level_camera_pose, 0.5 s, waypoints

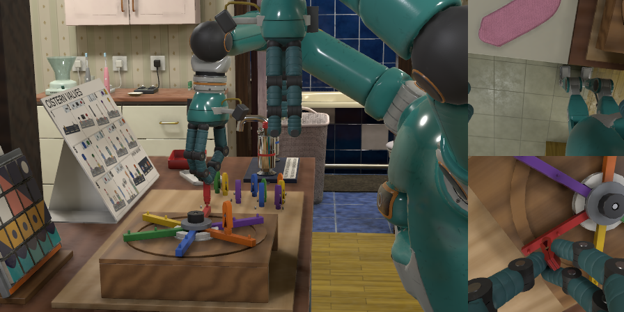R -52 305 1303, -5 100 -6, -58 -8 -81, 0, tips 0 -7 145, 12 13 147, -12 3 145. L 60 142 925, 0 100 0, 5 0 100, 126, tips 0 75 145, 12 -74 147, -12 -74 147. Base. Camera 466, 0 20 98, 100 2 0
R487576576495600494442492419000t500500500i500500500m500500500 L515535481500600500505500600126t500500500i500500500m500500500 B500500500

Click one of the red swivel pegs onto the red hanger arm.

R486578572494600493438491422000t500514493i500482492m500496498 L515536481
